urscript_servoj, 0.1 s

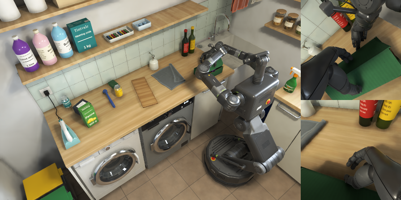R joints 81 29 -63 58 83 -66 41, 666 -145 62, -19 58 -79, 96 -4 -26, 21, tips 15 29 124, 23 66 125, 6 65 125, -10 40 66, -22 39 60. L joints 107 0 -90 79 66 -84 78, 532 -111 141, 2 0 -100, -100 5 -2, 73, tips 15 -1 124, 24 -89 125, 6 -89 125, -10 -40 66, -21 -39 60. Torso joints 263. Base. Camera -562 1220 1401, 60 -35 -72, -57 -82 -8
servoj([1.4104, 0.5144, -1.0919, 1.0181, 1.4526, -1.1538, 0.7170]) # right
rq_move(199) # right
set_thumb([0.015, 0.029, 0.124]) # right
set_index([0.023, 0.066, 0.125]) # right
set_middle([0.006, 0.065, 0.125]) # right
set_ring([-0.010, 0.040, 0.066]) # right
set_little([-0.022, 0.039, 0.060]) # right
servoj([1.8690, 0.0033, -1.5706, 1.3817, 1.1532, -1.4577, 1.3576]) # left
rq_move(60) # left
set_thumb([0.015, -0.001, 0.124]) # left
set_index([0.024, -0.089, 0.125]) # left
set_middle([0.006, -0.089, 0.125]) # left
set_ring([-0.010, -0.040, 0.066]) # left
set_little([-0.021, -0.039, 0.060]) # left
set_torso([0.263])
set_base([0.000, 0.000, 0.0000])

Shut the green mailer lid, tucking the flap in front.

servoj([1.4101, 0.5143, -1.0920, 1.0181, 1.4522, -1.1527, 0.7168]) # right
rq_move(194) # right
set_thumb([0.014, 0.027, 0.124]) # right
set_index([0.023, 0.065, 0.125]) # right
set_ring([-0.010, 0.040, 0.065]) # right
set_little([-0.021, 0.039, 0.060]) # right
servoj([1.8514, 0.0012, -1.5900, 1.3792, 1.1133, -1.4353, 1.3784]) # left
rq_move(98) # left
set_thumb([0.016, -0.005, 0.124]) # left
set_base([0.000, 0.000, -0.0001])
